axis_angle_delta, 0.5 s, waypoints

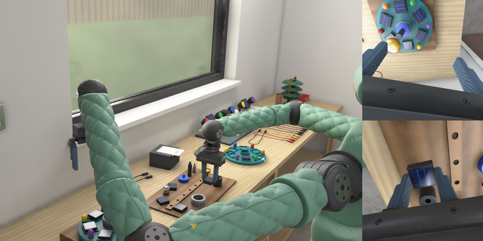R 624 179 75, 0 0 -100, 91 41 0, 39. L 546 716 309, 0 0 -100, 0 100 0, 110. Base. Camera -465 1154 804, 76 -57 -31, -59 -81 4

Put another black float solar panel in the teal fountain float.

right position: 8.9 -12.9 6.0; rotation: 0.04 0.21 -0.98 1.3; gripper: 3.3
left position: 0.0 -0.1 0.0; rotation: 0.86 -0.46 -0.22 0.1
base: 0.0 0.0 0.0
